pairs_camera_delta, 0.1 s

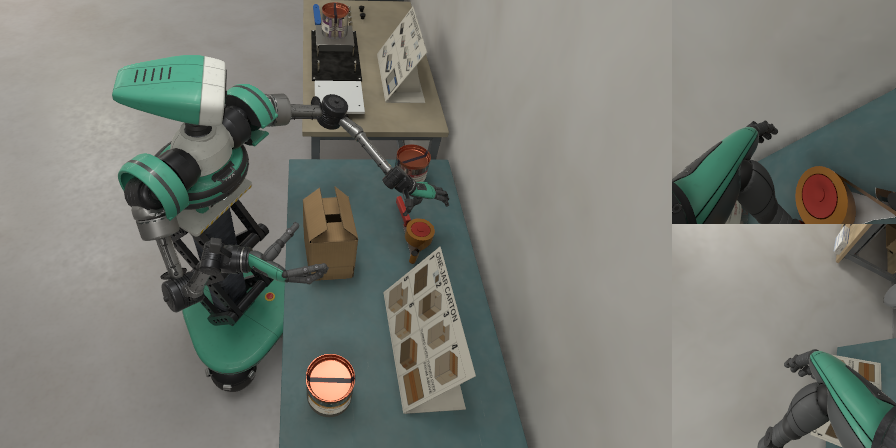R -63 53 1078, 84 -52 16, 55 78 -30, 96, tips 15 -12 123, 21 106 124, 5 107 126, -13 107 122, -28 104 102. L 328 -51 1727, 15 61 78, -97 25 -1, 96, tips 15 30 112, 21 -123 112, 4 -124 114, -13 -125 109, -29 -120 89. Base. Camera 2209, 4 -64 -77

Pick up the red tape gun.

R: position x=+0 y=+0 z=+0 thumb thumb_x=+1 thumb_y=-1 thumb_z=+0 index index_x=+0 index_y=+1 index_z=+0 middle middle_x=+0 middle_y=-1 middle_z=+0 little little_x=+0 little_y=+0 little_z=+0 | L: position x=-1 y=+25 z=+31 rotation rx=-0.1 ry=+0.1 rz=-0.2 thumb thumb_x=+0 thumb_y=+0 thumb_z=+0 index index_x=+0 index_y=+0 index_z=+0 little little_x=+0 little_y=+0 little_z=+0 | base forward=+0 left=+0 turn_left=+0.0
